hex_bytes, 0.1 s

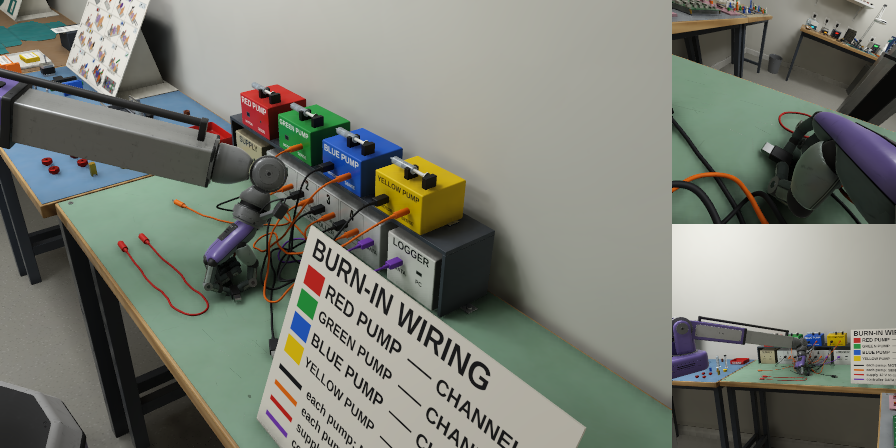R -191 735 985, 16 95 -28, -90 3 -43, 0, tips 19 35 103, 20 61 103, 7 32 73, -8 28 67, -16 31 58. Base. Camera 1530, 0 51 86, 100 1 0

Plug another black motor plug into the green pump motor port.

802870785800800800FFD80080D7F58007FE7F4800800800800800800800800800800800800
